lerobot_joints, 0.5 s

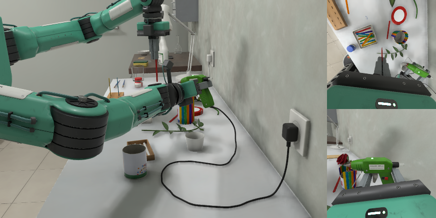R joints 76 4 -92 75 157 26 80, 734 241 181, 68 73 -3, 69 -63 37, 55. L joints 96 59 -76 98 95 -108 -77, 577 380 267, 0 1 -100, 89 -45 0, 1. Torso joints 522. Base. Camera 636 -801 438, -3 95 -30, 100 2 -4
{"right_j1.pos": 76.0, "right_j2.pos": 3.8, "right_j3.pos": -92.0, "right_j4.pos": 75.1, "right_j5.pos": 157.3, "right_j6.pos": 25.6, "right_j7.pos": 80.0, "right_grip.pos": 50, "left_j1.pos": 96.1, "left_j2.pos": 59.5, "left_j3.pos": -76.3, "left_j4.pos": 97.7, "left_j5.pos": 95.2, "left_j6.pos": -108.2, "left_j7.pos": -77.3, "left_grip.pos": 1, "t1.pos": 522.4, "forward.pos": 0.0, "left.pos": 0.0, "turn_left.pos": 0.0}

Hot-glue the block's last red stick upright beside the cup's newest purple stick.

{"right_j1.pos": 76.0, "right_j2.pos": 3.8, "right_j3.pos": -92.0, "right_j4.pos": 75.1, "right_j5.pos": 157.2, "right_j6.pos": 25.7, "right_j7.pos": 79.9, "right_grip.pos": 50, "left_j1.pos": 98.6, "left_j2.pos": 46.9, "left_j3.pos": -80.7, "left_j4.pos": 88.0, "left_j5.pos": 95.1, "left_j6.pos": -105.4, "left_j7.pos": -80.1, "left_grip.pos": 0, "t1.pos": 523.8, "forward.pos": 0.0, "left.pos": 0.0, "turn_left.pos": 0.0}
